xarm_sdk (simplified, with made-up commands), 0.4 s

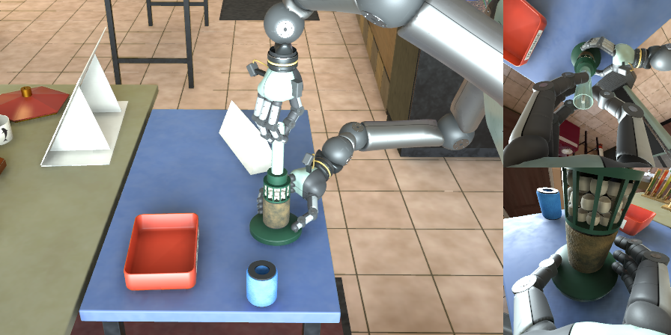R 540 0 38, 51 81 -30, 86 -48 19, 81, tips 0 -50 145, 23 49 147, 0 49 147, -23 48 147. L 544 7 254, 1 -1 -100, -67 -74 0, 20, tips 0 15 142, 23 -7 142, 0 -23 146, -23 -7 142. Base. Camera 428 1065 822, 14 -84 -52, -99 -16 0
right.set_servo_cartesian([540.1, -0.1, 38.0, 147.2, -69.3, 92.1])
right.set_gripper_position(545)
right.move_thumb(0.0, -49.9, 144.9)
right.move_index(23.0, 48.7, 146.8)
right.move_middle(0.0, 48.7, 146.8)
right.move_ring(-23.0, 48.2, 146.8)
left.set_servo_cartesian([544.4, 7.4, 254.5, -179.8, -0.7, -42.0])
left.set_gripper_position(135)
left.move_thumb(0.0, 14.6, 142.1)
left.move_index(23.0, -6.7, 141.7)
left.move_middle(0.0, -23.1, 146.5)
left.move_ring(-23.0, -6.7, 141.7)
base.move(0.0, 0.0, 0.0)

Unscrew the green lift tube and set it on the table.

right.set_servo_cartesian([538.8, -0.9, 28.4, 148.8, -68.5, 90.7])
right.set_gripper_position(591)
right.move_thumb(0.0, -56.7, 144.1)
right.move_index(23.0, 49.1, 146.8)
right.move_middle(0.0, 49.1, 146.8)
right.move_ring(-23.0, 52.2, 146.9)
left.set_servo_cartesian([547.9, 8.7, 255.3, -180.5, -0.5, 9.8])
left.set_gripper_position(34)
left.move_thumb(0.0, 3.5, 138.6)
left.move_index(23.0, -9.2, 143.0)
left.move_middle(0.0, -8.3, 142.7)
left.move_ring(-23.0, -9.2, 143.0)
base.move(-0.1, 0.1, 0.0)
